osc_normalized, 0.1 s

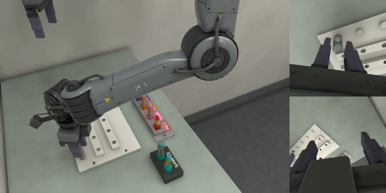R 534 22 264, 0 0 -100, 0 -100 0, 94. L 356 352 53, 0 0 -100, 3 -100 0, 30. Base. Camera 108 760 668, 9 -72 -69, -99 -11 -1

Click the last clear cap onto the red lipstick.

[0.000, 0.000, 0.000, 0.000, 0.000, 0.000, -1.00, -0.001, 0.000, -0.015, 0.000, 0.000, 0.000, 0.99, 0.000, 0.000, 0.000]
